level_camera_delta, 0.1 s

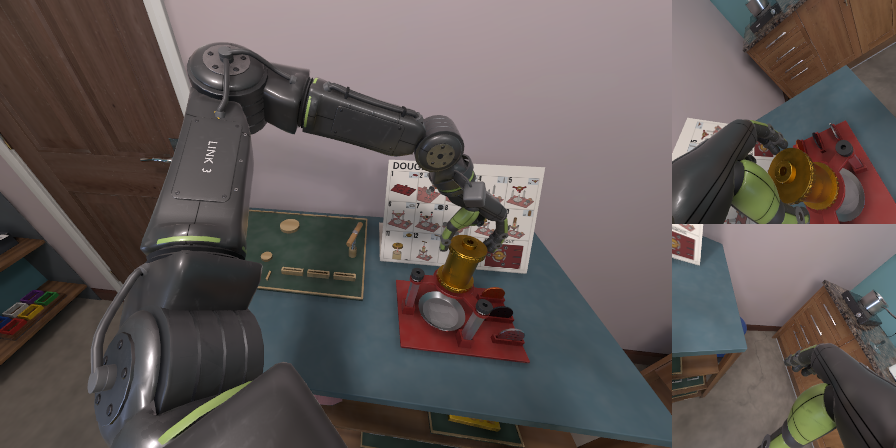R 497 322 -62, 0 100 0, 77 0 63, 96, tips 15 -12 123, 21 106 124, 4 106 125, -13 107 122, -28 104 102. L 254 336 362, 0 100 0, -100 0 -5, 74, tips 15 -2 124, 23 -92 125, 7 -91 125, -10 -40 66, -21 -39 59. Base. Head 51 38. Camera 574, 0 62 79, 100 0 0

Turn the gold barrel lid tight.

R500501499 L500500500500466500499t500500500m500500500r500500500l500500500 B500500500
